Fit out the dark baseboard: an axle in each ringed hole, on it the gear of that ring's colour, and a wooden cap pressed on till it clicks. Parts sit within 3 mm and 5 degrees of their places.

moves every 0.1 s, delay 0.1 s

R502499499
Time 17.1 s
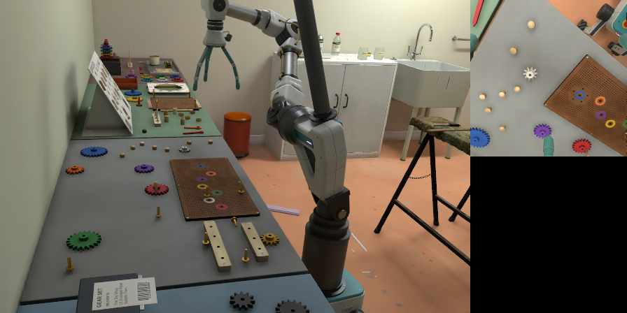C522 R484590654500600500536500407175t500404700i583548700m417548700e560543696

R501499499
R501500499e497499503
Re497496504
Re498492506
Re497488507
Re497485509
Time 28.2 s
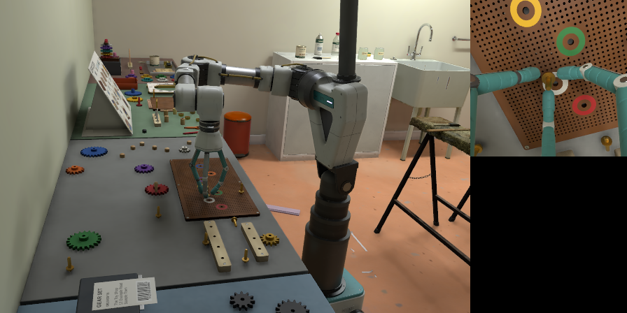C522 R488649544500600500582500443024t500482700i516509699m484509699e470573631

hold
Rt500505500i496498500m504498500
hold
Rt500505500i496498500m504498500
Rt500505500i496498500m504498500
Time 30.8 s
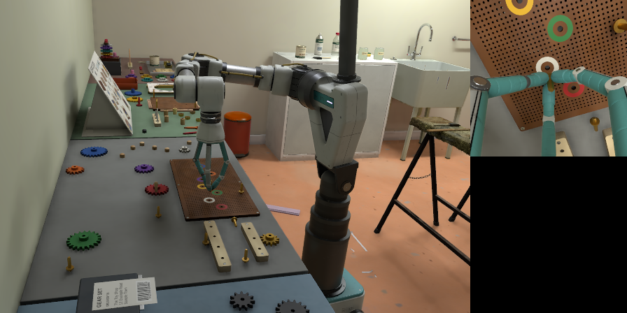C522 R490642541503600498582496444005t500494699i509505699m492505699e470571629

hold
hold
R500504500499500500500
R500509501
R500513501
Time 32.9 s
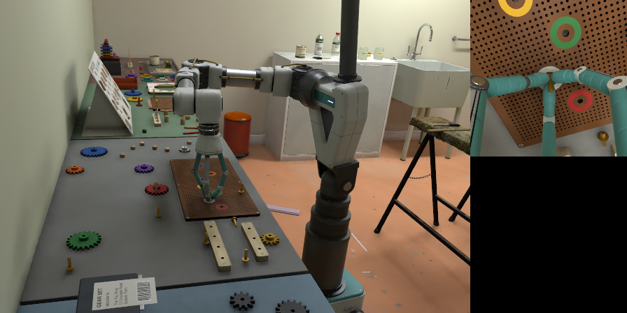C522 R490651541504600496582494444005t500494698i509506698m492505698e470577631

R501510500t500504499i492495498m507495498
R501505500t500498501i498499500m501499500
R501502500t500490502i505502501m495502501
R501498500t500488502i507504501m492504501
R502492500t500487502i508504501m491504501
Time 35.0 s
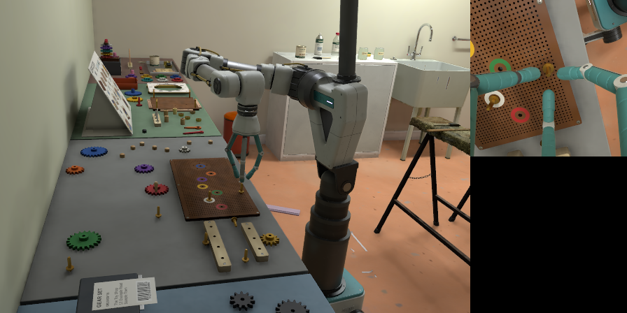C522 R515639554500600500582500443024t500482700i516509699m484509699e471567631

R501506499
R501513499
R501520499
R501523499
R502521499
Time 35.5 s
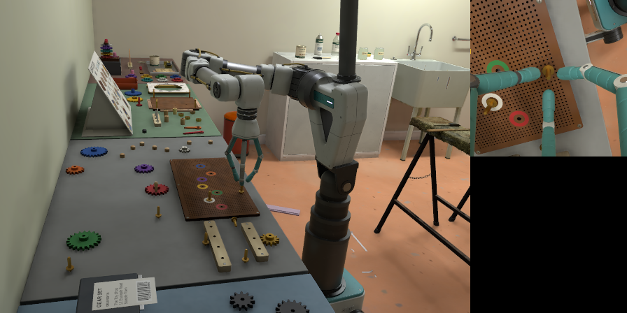C522 R515643554500600500582500443024t500482700i516509699m484509699e470570631

R502516499
R501509500
hold
hold
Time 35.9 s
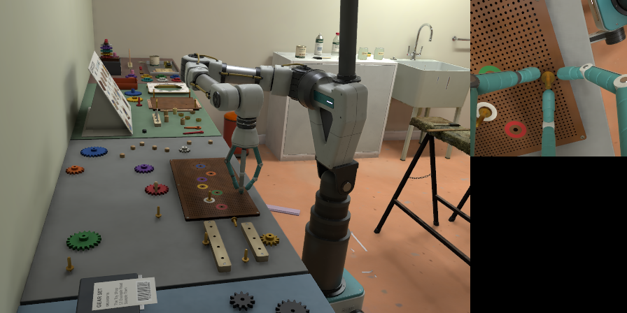C522 R515649554500600500583500444024t500482700i516509699m484509699e470572631

hold
Rt500503500i498499500m502499500
Rt500505500i497498500m504498500
Rt500505500i497498500
Rt500505500i497498500m504498500
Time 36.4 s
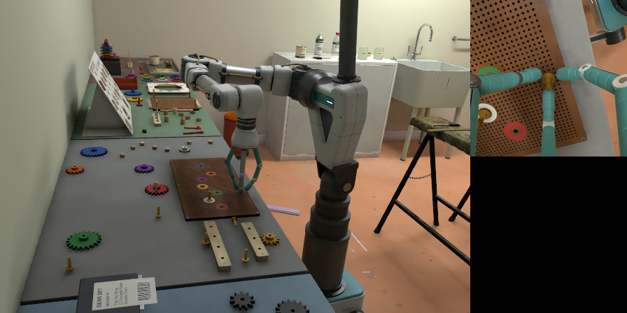C522 R515649554500600500583500444018t500486700i514508699m487508699e470572631

Rt500505500i497498500m504498500
Rt500505500i497498500m504498500
Rt500505500i496498500m503498500
Rt500505500m503498500
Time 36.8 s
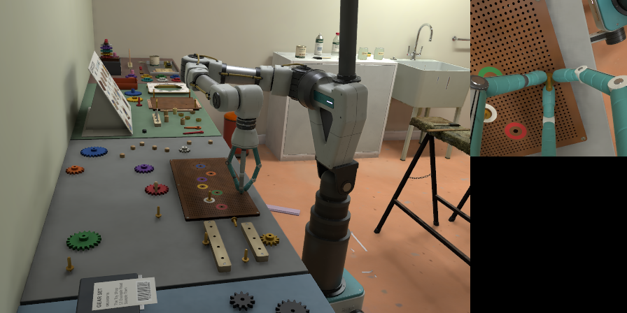C522 R515649554500600500583500443007t500492700i510506699m491505699e470572631

Rt500501500i496498500m499500500
Rt500504498i496497498m505497498
Rt500507497i492495496m510494496
Rt500505498i495497497m507496497
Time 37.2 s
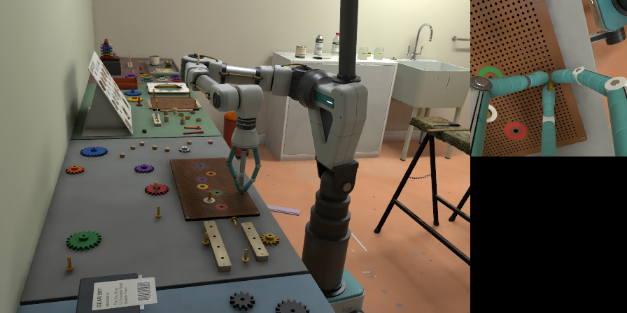C522 R515649554500600500583500443005t500494699i509505700m491505700e470572631

R502499499t500504499
R502498499
R502497499i494496498
R501493499
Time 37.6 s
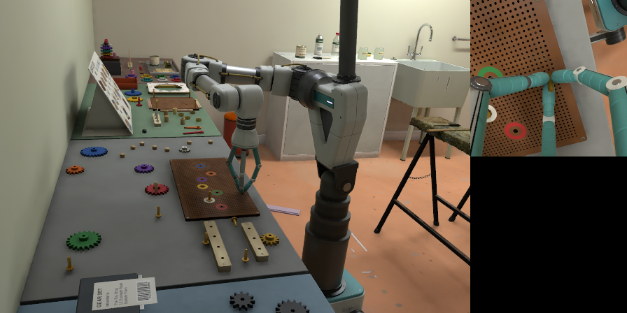C522 R515649554500600500583499444004t500494699i509505699m492505699e470572631

R501488500t500505498
R501480500
R501474501
R497469505m506496498
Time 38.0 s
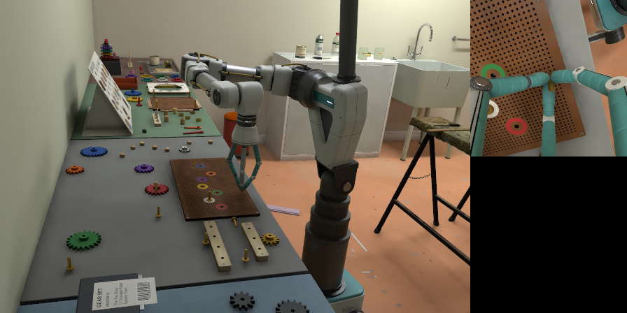C522 R515646554500600500582499443004t500495699i508505699m492505699e470571631

R491469513t500505498i494496498
R481474526
R472481538t500506498e504495558
R465488546e507501570
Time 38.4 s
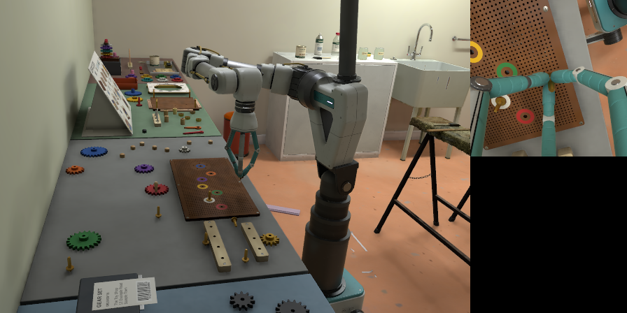C522 R511635560500600499583499444004t500495699i508505699m492505699e471566642

R463493550500500499500i493496497m507495497e512505574
R463497551
R463499550
R463499550t500506497
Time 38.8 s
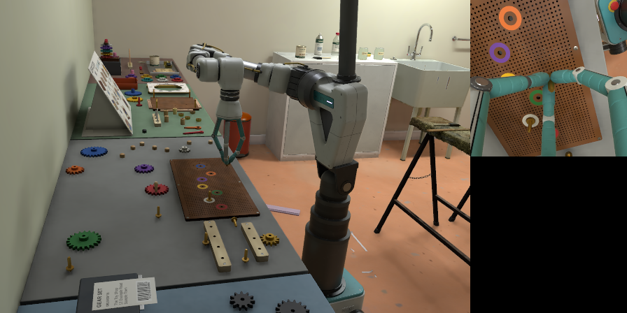C522 R499633577501600499583498444003t500495699i508505699m492505699e477568666

R463500550500500500500
R463502549
R465506548
R469511541500500500500
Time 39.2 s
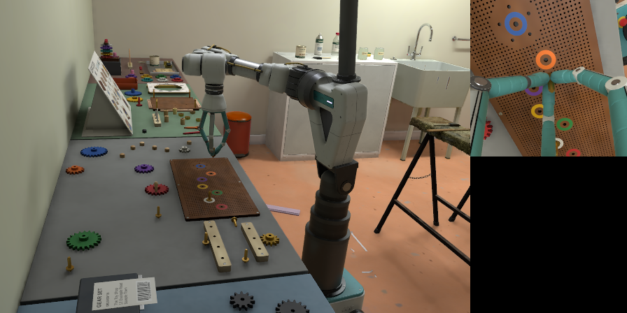C522 R486634594502600498583497444003t500494699i508505699m492505699e486572685

R476516533
R485519521500500499500
R493517511
R498512503501500500500e504501506
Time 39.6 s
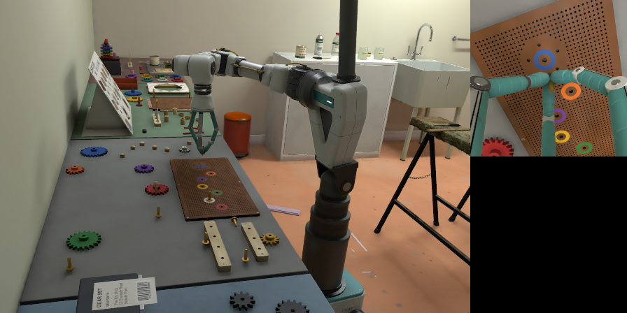C522 R479639606503600498583496444003t500494699i508505699m492505699e493576694

Re502498503
hold
hold
hold
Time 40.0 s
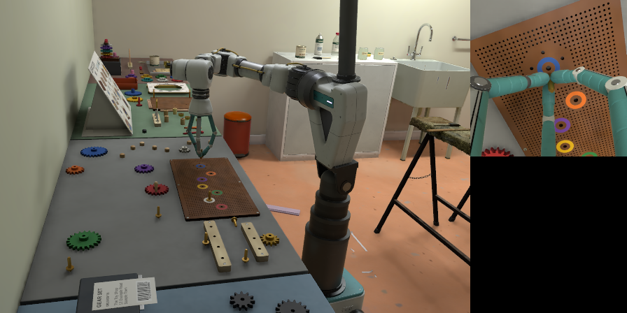C522 R478642606503600498583497444003t500494699i508505699m492505699e493575694

R501503500498500500500
R501508501497500499500
R501513502
R501514501
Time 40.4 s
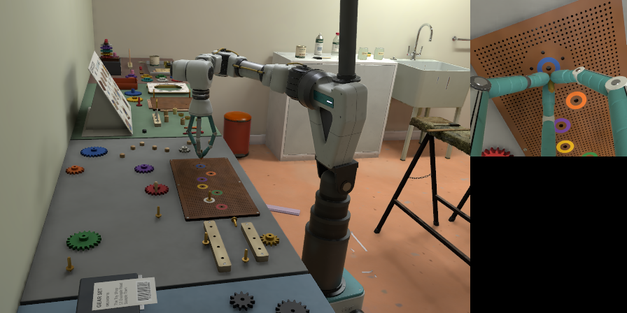C522 R478643606503600497582496444003t500494699i508505699m492505699e493575695

R501512500499500500500
R501510499
R501507500
R501506499
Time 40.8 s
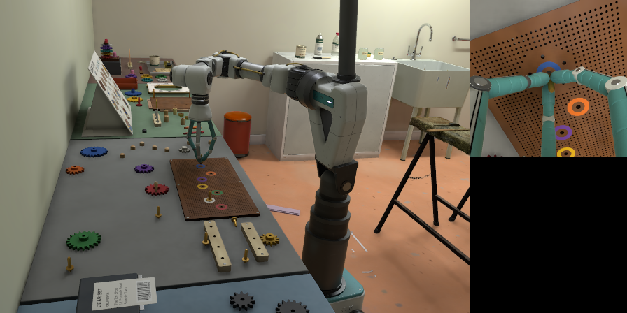C522 R478648606504600495582494444003t500494699i508505699m492505699e495578696

R501506499
R501508500
R501509500
R501512500
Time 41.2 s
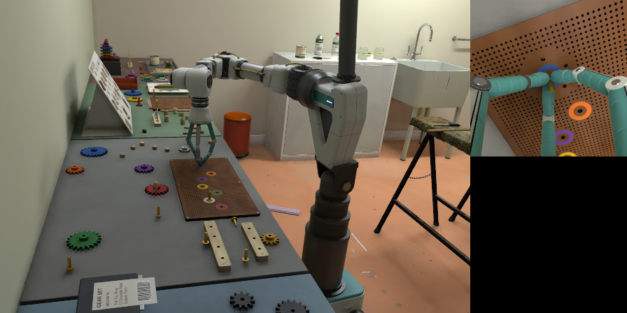C522 R478650606503600495583494444003t500494699i508504698m492504699e495578696

R501514500
R501514500
R501513500
hold
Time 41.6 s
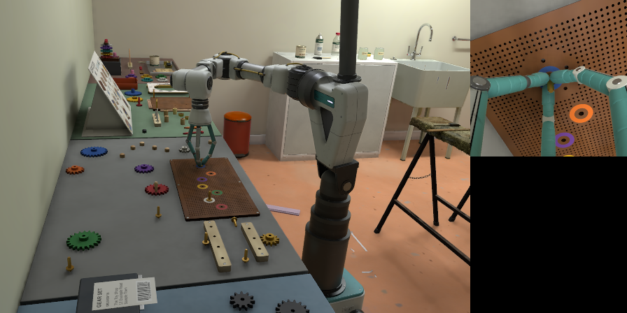C522 R478651606503600495582494444003t500494698i508504697m492504698e495579696

R501513500
hold
hold
R501508500t500503500i496498500m504498500
R501503500t500500501i500500501m500500501
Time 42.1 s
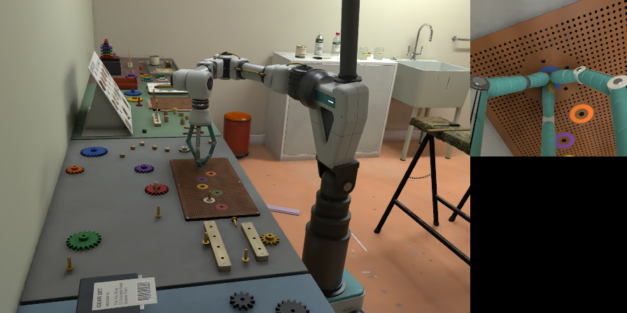C522 R478651606503600495582495444003t500494698i508504697m492504697e495579696

R502500500t500499500i501500500m499500500
R502496500t500498500i502501500m498501500
R502490500t500497500i502501500m498501500
R502483500t500496500i502501500m498501500
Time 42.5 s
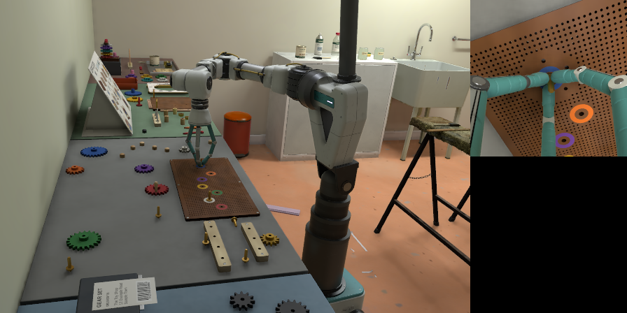C522 R478651606504600495582494444007t500493698i510505697m490506698e495579696

R502475499t500488501i508505501m492504501
R503470499t500483501i514508501m487508501
R508467498497497500500t500485501i512507502
R515468497493495500500i506504501m493504501
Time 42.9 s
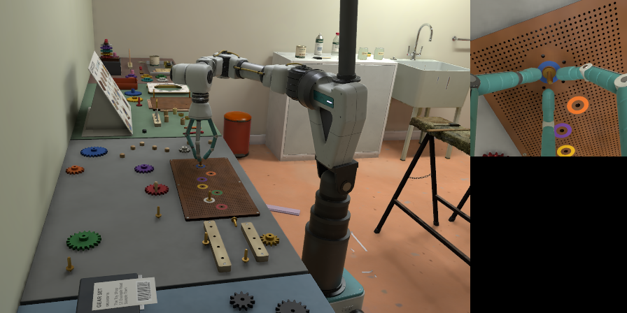C522 R478645606503600495582494444028t500480699i518510698m482510699e495577696

R530474494488492500500
R543482492486490500500
R551490489485489500500
R552496489485489499500
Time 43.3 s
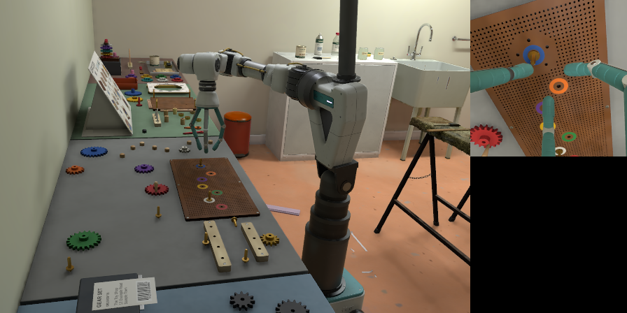C522 R486635604504599484587489451043t500472699i524514699m476514700e500576701

R548501489484489499500i501500500
R540503492484489499500
R530505494486490499500
R520506497488492499500
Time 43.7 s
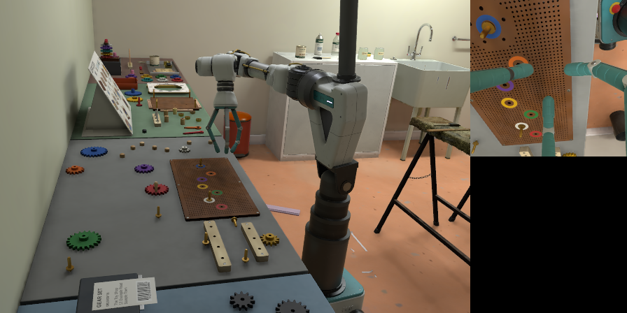C522 R502635599506594468592482466043t500472699i525514699m476514700e509578709

R511505497492495499500
R505502499495497500500
hold
R501499499
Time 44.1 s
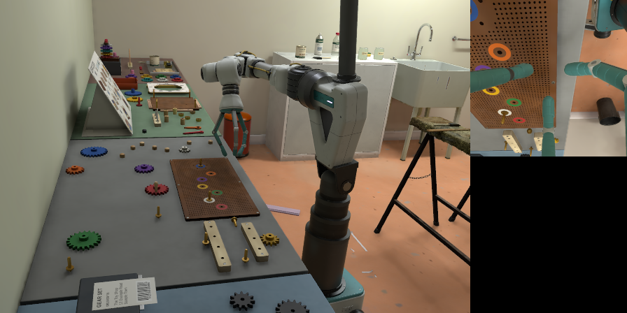C522 R507636598509590458594478475043t500472699i525514699m476514700e517579715

hold
hold
B501502500
B503509500
B506520500
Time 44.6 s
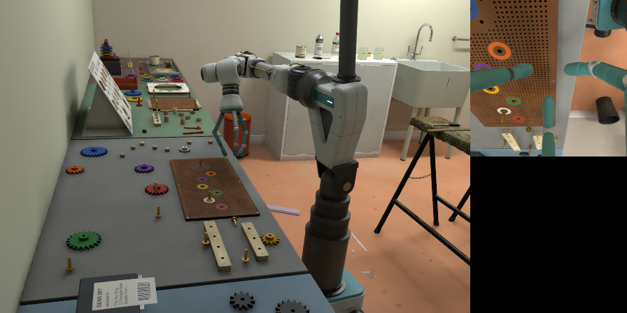C522 R507636597509590457594478475043t500472699i525514699m476514700e517579713

B510531500
B514542500
R503498494501500500500 B517550500
B519557500
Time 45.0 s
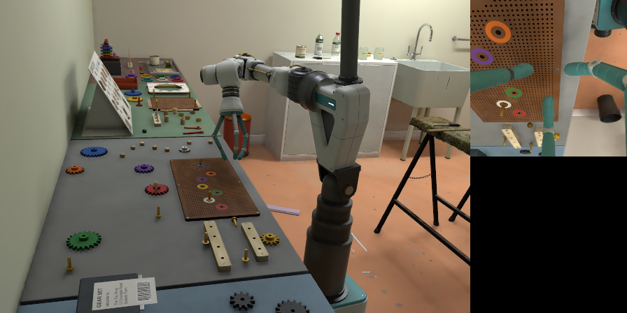C522 R507636583509590457594478475043t500472699i525514699m476514700e516579696

B520561500
B521565499
B522567500
B523567500
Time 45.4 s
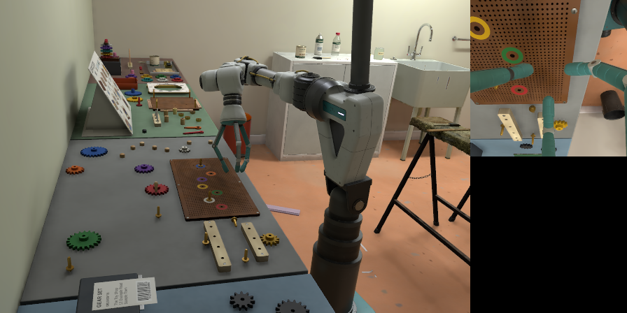C522 R509636556509590458594478475043t500472699i525514699m476514700e518579668

B522565500
B521562500
B519557500
B517551500
